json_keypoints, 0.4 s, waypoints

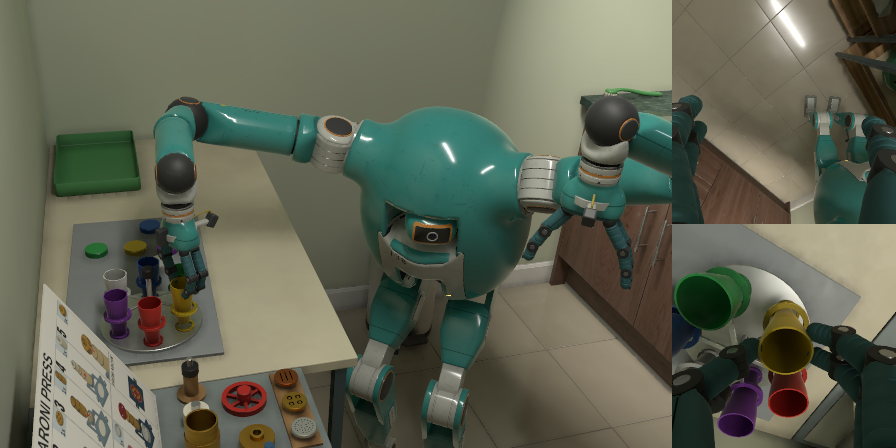R 522 -352 878, 0 -1 -100, 34 94 -1, 36, tips 0 -27 145, 12 26 146, -12 27 147. L 446 341 1092, 0 0 -100, 0 -100 0, 126, tips 0 75 145, 12 -74 147, -12 -74 147. Base. Camera 1511 384 1692, -80 -34 -49, -42 91 5
{"right": {"points": [521.8, -351.2, 997.6, 512.1, -378.3, 877.8, 531.5, -325.3, 877.5], "thumb": [0.0, -27.0, 145.3], "index": [11.5, 26.0, 146.3], "middle": [-11.5, 27.1, 146.5]}, "left": {"points": [446.1, 340.2, 1212.0, 446.4, 267.5, 1091.8, 446.4, 413.6, 1092.2], "thumb": [0.0, 75.1, 145.4], "index": [11.5, -74.1, 146.5], "middle": [-11.5, -74.1, 146.5]}, "base": [0.0, 0.0, 0.000]}

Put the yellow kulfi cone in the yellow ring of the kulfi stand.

{"right": {"points": [521.6, -351.3, 983.1, 514.5, -371.5, 863.2, 528.9, -332.2, 863.0], "thumb": [0.0, -22.3, 144.3], "index": [11.5, 23.9, 146.1], "middle": [-11.5, 23.9, 146.4]}, "left": {"points": [446.0, 340.3, 1212.1, 446.3, 267.6, 1091.9, 446.3, 413.7, 1092.3]}, "base": [0.1, 0.0, 0.000]}
